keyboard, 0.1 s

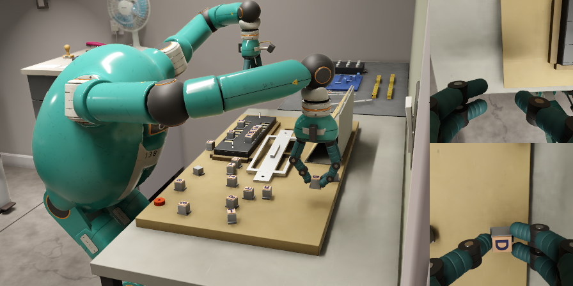R 194 457 960, 1 100 1, 94 -1 -34, 16, tips 0 -17 145, 12 17 146, -12 17 146. L 104 401 1615, 1 100 -1, -44 0 -90, 27, tips 0 22 145, 12 -22 146, -12 -22 146. Base. Camera 539, -2 36 93, 100 6 0

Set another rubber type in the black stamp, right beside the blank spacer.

R> a5 r6 w24 q10 x15
